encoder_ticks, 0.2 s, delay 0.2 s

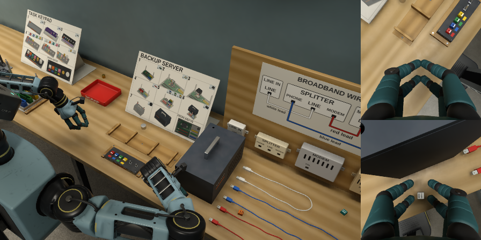R joints 101 77 -124 133 -130 69 -2, 417 -305 845, 38 -15 -91, -36 -93 0, 26, tips 19 -21 131, 19 21 131, -19 21 131, -19 -21 131. L joints 111 68 -122 121 -88 52 -94, 453 201 901, 23 -31 -92, -81 -58 0, 0, tips 19 7 130, 19 -7 130, -19 -7 131, -19 6 130. Torso joints 662. Base. Camera -162 -695 1872, 61 40 -69, 54 -84 0
3196,2929,638,3563,567,2828,2020,26,19,-21,131,19,21,131,-19,21,131,-19,-21,131,3314,2820,658,3425,1043,2644,979,0,19,7,130,19,-7,130,-19,-7,131,-19,6,130,662,0,0,2048

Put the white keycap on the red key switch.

3176,2915,630,3548,546,2811,2036,26,19,-22,131,19,22,131,-19,22,131,-19,-22,132,3313,2820,658,3425,1044,2643,978,0,19,5,130,19,-2,128,-19,-3,129,-19,4,129,662,0,0,2048
